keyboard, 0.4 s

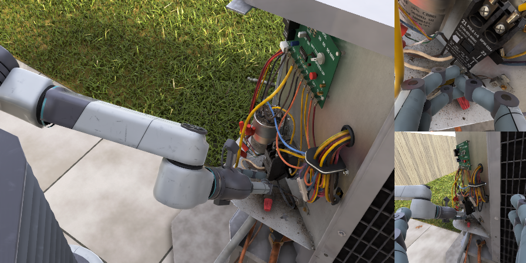R 125 474 135, 9 7 99, 99 12 -9, 126, tips 0 -75 146, 12 74 147, -12 74 147. L 139 714 460, 72 58 38, 66 -43 -61, 0, tips 0 2 142, 12 -8 147, -12 4 140. Camera 929, 0 77 64, 100 0 0

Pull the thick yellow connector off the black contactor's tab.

R> w1 L> a1 thumb 0 1 5 index 0 1 -1 middle 0 -2 3
